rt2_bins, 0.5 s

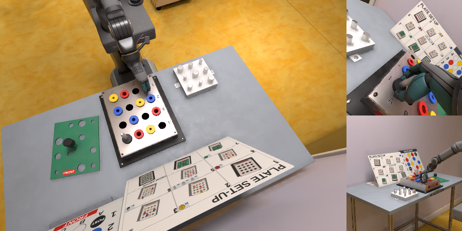R 538 15 67, 1 0 -100, 100 -1 1, 27, tips 13 19 104, 18 60 105, 3 58 105. Base. Camera 925 -18 660, -35 13 -93, 39 92 -1

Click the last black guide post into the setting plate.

0 128 128 130 128 128 128 146 127 113 131 128 139 130 128 134 129 128 128 128
